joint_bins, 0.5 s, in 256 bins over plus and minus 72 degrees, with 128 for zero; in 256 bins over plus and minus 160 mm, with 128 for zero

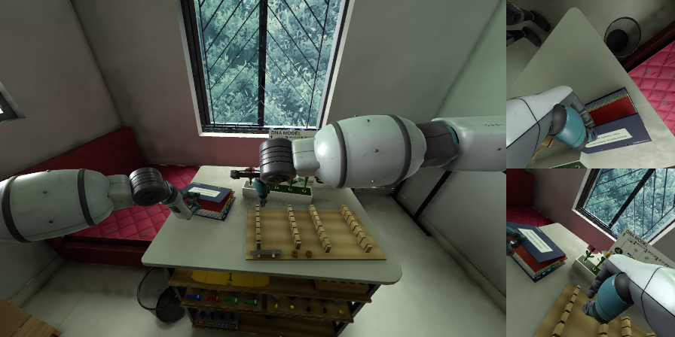R joints 133 38 -105 121 55 -76 90, 694 -34 163, 1 0 -100, 100 0 1, 0, tips 22 43 153, 24 73 155, 9 54 92. L joints 115 63 -98 116 -116 46 55, 776 232 97, 90 -28 -33, 38 16 91, 0, tips 23 -51 153, 27 -68 154, 9 -56 78. Torso joints 381. Base. Head 0 32. Camera 243 0 573, 85 0 -53, 0 -100 0

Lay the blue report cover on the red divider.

124 132 124 144 118 122 140 0 128 128 128 128 128 128 128 128 128 128 127 125 127 125 125 130 0 129 128 128 128 128 128 128 128 128 128 128 128 128 128 128
